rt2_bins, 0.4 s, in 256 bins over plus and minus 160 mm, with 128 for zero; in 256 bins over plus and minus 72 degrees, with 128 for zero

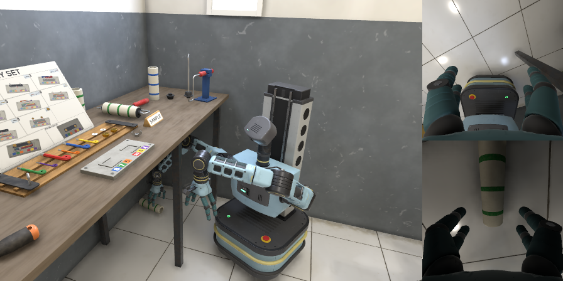R 214 -689 97, 3 -9 -100, -97 -24 -1, 87, tips 19 -52 131, 19 52 131, -19 52 131, -19 -52 131. L 453 -21 521, 0 0 -100, 0 -100 0, 112, tips 19 66 131, 19 -66 131, -19 -66 131, -19 66 131. Base. Camera 1138 679 1260, -66 -63 -40, -70 72 3

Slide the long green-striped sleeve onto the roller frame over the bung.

0 127 127 108 128 128 128 113 128 138 128 128 117 128 128 118 128 128 139 128 128 128 128 128 128 128 0 128 128 128 128 128 128 128 128 128 128 128 128 128 128 128
